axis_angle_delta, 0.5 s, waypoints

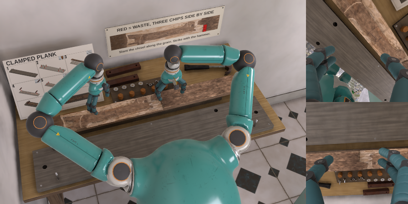R 423 -81 197, 0 0 -100, 0 100 0, 89, tips 0 -56 146, 12 50 147, -12 50 147. L 450 227 212, 0 1 -100, 71 -70 0, 90, tips 0 56 146, 12 -50 147, -12 -50 147. Base. Camera -539 304 1376, 61 -19 -77, -30 -95 0

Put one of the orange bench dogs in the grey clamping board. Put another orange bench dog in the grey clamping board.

right position: 5.4 -5.3 -3.4; rotation: -0.77 -0.63 0.10 0.1; gripper: 5.5; thumb: 0.0 1.5 0.0; index: 0.0 -2.2 0.0; middle: 0.0 -2.2 0.0
left position: 3.7 -6.6 -3.6; rotation: 0.01 -0.01 1.00 43.3; gripper: 5.5; thumb: 0.0 -1.5 0.0; index: 0.0 2.2 0.0; middle: 0.0 2.2 0.0
